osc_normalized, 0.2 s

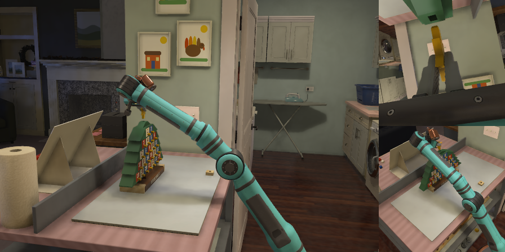R 851 -22 377, 10 -84 -54, 99 12 0, 10. Base. Camera 71 1576 638, 31 -93 -19, -95 -32 2

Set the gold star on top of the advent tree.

[-0.008, -0.005, -0.030, 0.000, 0.000, 0.000, 0.90, 0.000, 0.000, 0.000]
